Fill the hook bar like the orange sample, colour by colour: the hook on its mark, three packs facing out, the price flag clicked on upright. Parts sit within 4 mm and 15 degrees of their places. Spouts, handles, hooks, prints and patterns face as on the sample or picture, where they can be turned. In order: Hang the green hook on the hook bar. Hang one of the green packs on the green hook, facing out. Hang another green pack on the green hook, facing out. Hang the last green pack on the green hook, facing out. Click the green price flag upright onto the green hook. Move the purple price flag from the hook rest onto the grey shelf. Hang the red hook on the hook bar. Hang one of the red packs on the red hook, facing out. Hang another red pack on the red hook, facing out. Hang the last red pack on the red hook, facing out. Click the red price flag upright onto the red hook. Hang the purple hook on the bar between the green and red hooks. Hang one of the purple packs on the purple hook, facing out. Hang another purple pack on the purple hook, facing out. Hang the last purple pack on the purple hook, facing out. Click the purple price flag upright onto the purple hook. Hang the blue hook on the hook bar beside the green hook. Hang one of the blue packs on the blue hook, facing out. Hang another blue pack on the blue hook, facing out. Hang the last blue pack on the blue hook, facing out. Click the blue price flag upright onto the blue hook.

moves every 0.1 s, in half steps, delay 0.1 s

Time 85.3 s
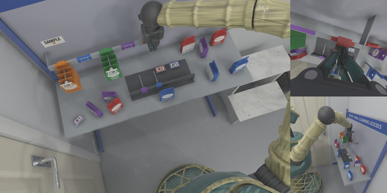C570 R496720388496599512595500530004e600619332

R500510500
R498510500
R498512500
R500512500
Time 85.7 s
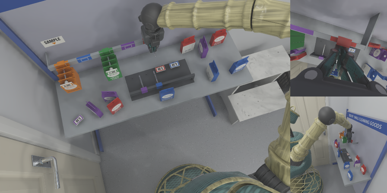C570 R496723388496599512595500530004e600620333

R500510500
R500506500
hold
R500500500
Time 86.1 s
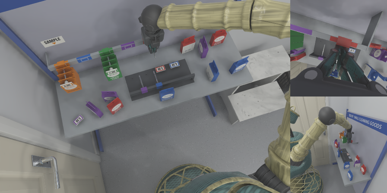C570 R496724388496599513595500530004e599620333

hold
hold
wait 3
R498502500502500500500
R498502500506500503512
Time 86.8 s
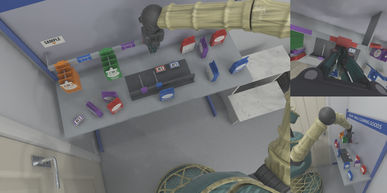C570 R496724388496599513595500530004e599620333

hold
hold
R500500498
hold
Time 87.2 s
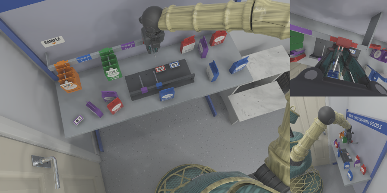C570 R496724388495599515595501530018e600619332

hold
hold
hold
R500482498
R505462495
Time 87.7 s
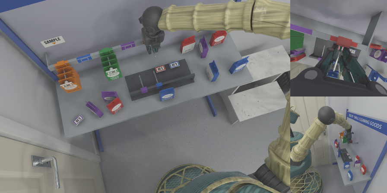C570 R496724388495599515595501530018e600619332

R517460494
R537470495
R571478500
R598484505
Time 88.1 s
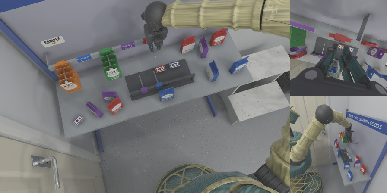C570 R500717387494599515595501530018e605617330

R615496513498498500500e597500488
R620514522498498498540e596508492
R615532529498500498540
R610542537498500498540
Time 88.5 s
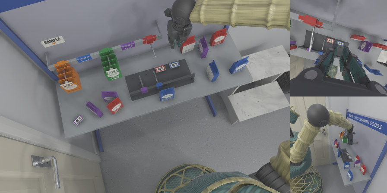C570 R524716390494599515595501531023e627617327

R607550544498500498540
R602554550500500498528
R597556553500498498500
R595556557e554538516
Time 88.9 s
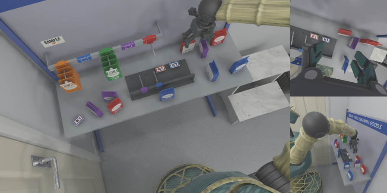C570 R548727399495599514595501531090e645625330

R594556561
R594552561
R592548560500500498500
R584542557
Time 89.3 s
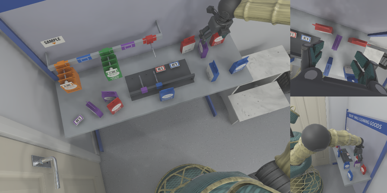C570 R569739412495599513595501532090e658634333

R566534544500500498500
R544522531
R520508515
hold
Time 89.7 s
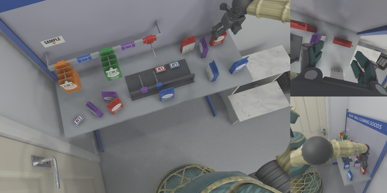C570 R584747422495599513595501533090e665643336

R498498498
hold
hold
hold
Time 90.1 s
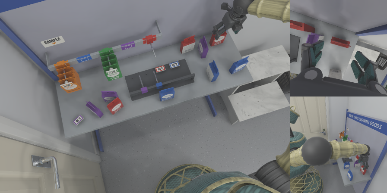C570 R585747423496599513595500532090e666643336

hold
hold
R498498500
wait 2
R498500498
hold
R498502500
R500516502
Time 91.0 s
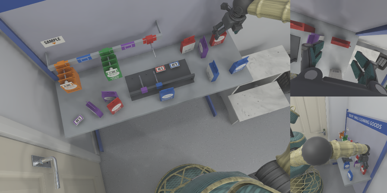C570 R585747423496599513595500532090e665643336

R499534504
R497546506
R497548506e487512518
R497548506e487512518
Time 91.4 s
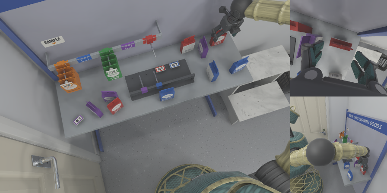C570 R585755424496599513595500532090e664645339

R497542506e489514517
R500528502e495510509
R500510500e497504504
hold
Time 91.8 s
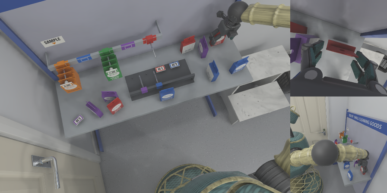C570 R584763425496599513595500532090e662647342

R498498500500498500477
R498500500
hold
hold
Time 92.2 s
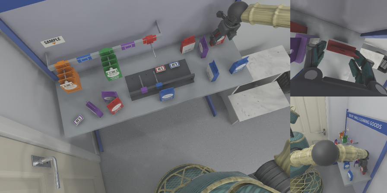C570 R584763425495599513594500533070e662648342

hold
hold
R501484496
R501468492
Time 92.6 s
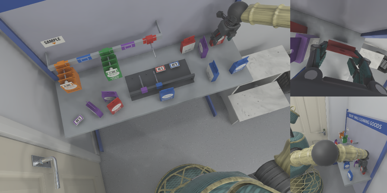C570 R584763425496599513594500533069e662648342

R504456472
R505448450
R501434427
R488424415500502500500
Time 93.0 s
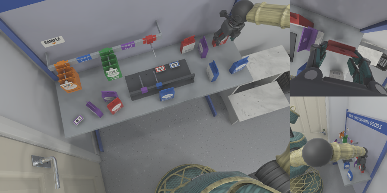C570 R585753417495599513594500533069e666644336

R471422413e511448441
R452424414
R433432423
R417442431
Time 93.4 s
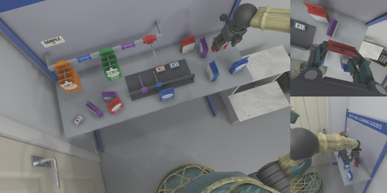C570 R578736398495599514595500532069e669633324

R402454441
R393468448
R386484451498502500500
R384496452e401464512
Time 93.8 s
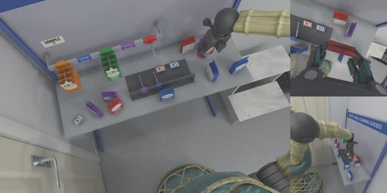C570 R557728386496599513595499532069e656623321

R384508452e397470513
R384516450e397478513
R384518450e397482513
R386520451e395486511
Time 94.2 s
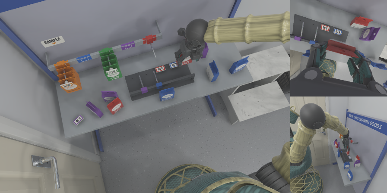C570 R532730375497599513595499531069e634616324

R387514455e398490507
R394508462e406496504
R417504473e429498503
R442500483e453500503
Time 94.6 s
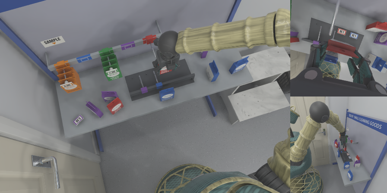C570 R509732367497599513595499531069e611614325

R469498491e477502503
Re494502501
hold
hold
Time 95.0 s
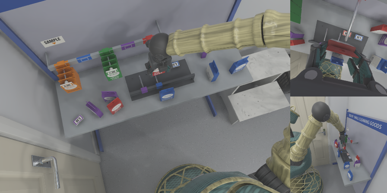C570 R504732365496599513595499531069e605614325

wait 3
R500500500
hold
hold
R498502512
R495504521502500502500
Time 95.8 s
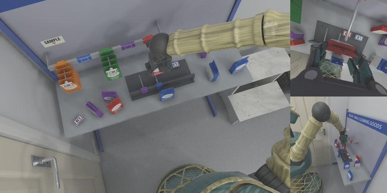C570 R504732365496599513595500532069e605614325

R494504525
R492502523
R491498523
R490498527
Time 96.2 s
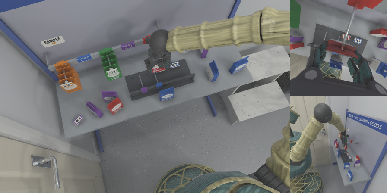C570 R502733370495599513595501531069e604616328

R488498537
R485498546
R482498552e479516519
R482498550
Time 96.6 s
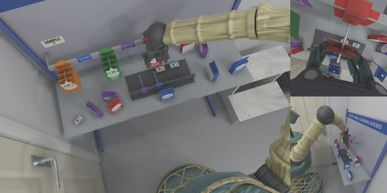C570 R500733379495599513595501531069e602619332

R486500538
R492504525
R496502512
hold
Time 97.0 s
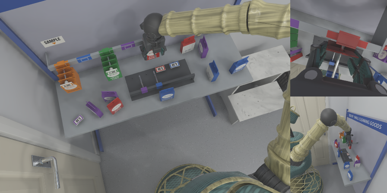C570 R497733387495599513595501532069e599622336

R498498500
hold
hold
hold
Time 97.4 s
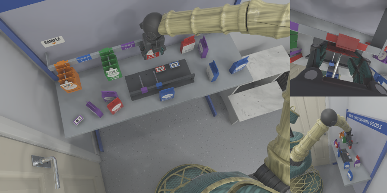C570 R497733388495599513595501532069e599623336

hold
R500500498500500500513
hold
R500498500
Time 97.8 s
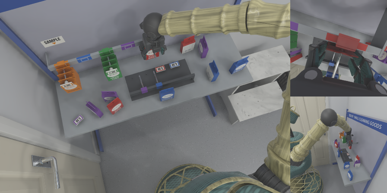C570 R497733388495599513595501532081e599623336

hold
hold
hold
R500480500
R500456498
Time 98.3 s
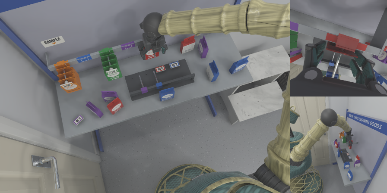C570 R497733388495599513595501532082e599623336

R503438496
R507430495500496498500
R524426491501484496500
R542428488501468496500
